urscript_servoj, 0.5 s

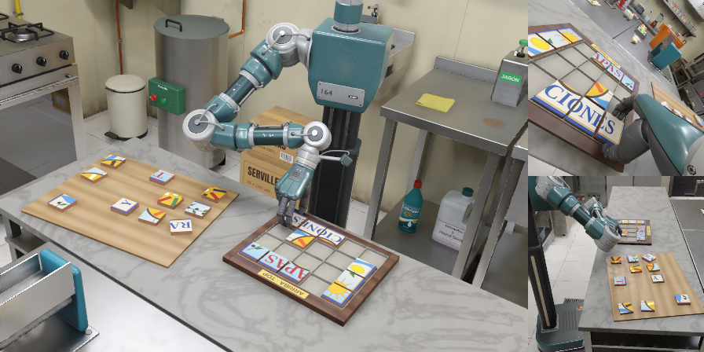R joints 48 29 -86 132 14 -112 102, 371 -12 30, 1 0 -100, 96 -27 0, 54, tips 16 13 124, 24 82 125, 6 81 125, -10 43 56, -22 42 50. Torso joints 763. Base. Camera 1572 273 897, -82 -26 -52, -34 94 6
servoj([0.8397, 0.5099, -1.5055, 2.2959, 0.2421, -1.9556, 1.7875])
rq_move(112)
set_thumb([0.016, 0.013, 0.124])
set_index([0.024, 0.082, 0.125])
set_middle([0.006, 0.081, 0.125])
set_ring([-0.010, 0.043, 0.056])
set_little([-0.022, 0.042, 0.050])
set_torso([0.763])
set_base([0.000, 0.000, 0.0000])

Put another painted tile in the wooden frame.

servoj([0.8396, 0.5096, -1.5076, 2.2957, 0.2391, -1.9558, 1.7882])
rq_move(85)
set_thumb([0.015, 0.006, 0.124])
set_index([0.024, 0.085, 0.125])
set_middle([0.006, 0.085, 0.125])
set_ring([-0.010, 0.040, 0.062])
set_little([-0.022, 0.040, 0.056])
